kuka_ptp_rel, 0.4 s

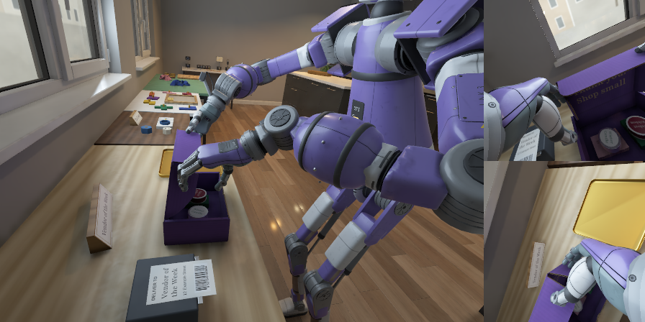R joints 69 51 -73 110 41 -52 165, 534 -105 201, 49 79 -38, 30 -56 -78, 63, tips 16 7 124, 21 85 126, 4 86 125, -12 89 121. L joints 52 50 -60 119 9 -59 77, 497 125 179, 28 -21 -94, -96 -3 -28, 64, tips 15 -7 124, 20 -87 125, 4 -86 125, -13 -87 121. Torso joints 496. Camera 535 592 461, -23 -87 -43, -97 21 10

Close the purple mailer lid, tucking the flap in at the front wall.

R: PTP_REL {A1 -0.08, A2 0.05, A3 0.03, A4 0.16, A5 -0.12, A6 -0.06, A7 0.10}
R: GRIP(62.2)
R: SET_index({index_x 0.0, index_y 1.3, index_z 0.0})
L: PTP_REL {A1 -0.17, A2 0.00, A3 0.03, A4 0.14, A5 -0.34, A6 -0.11, A7 0.20}
L: GRIP(63.5)
L: SET_index({index_x 1.2, index_y 0.4, index_z 0.8})
